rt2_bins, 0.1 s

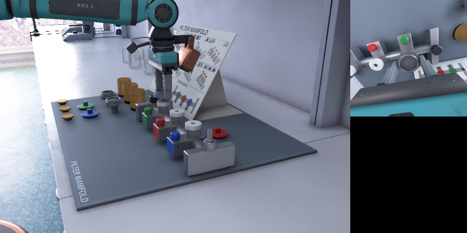R 722 -141 120, 0 0 -100, -2 100 0, 56. Base. Camera 410 -1029 391, 34 87 -35, 93 -37 -2

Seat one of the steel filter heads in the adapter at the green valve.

0 128 127 126 128 128 128 151 128 128 128
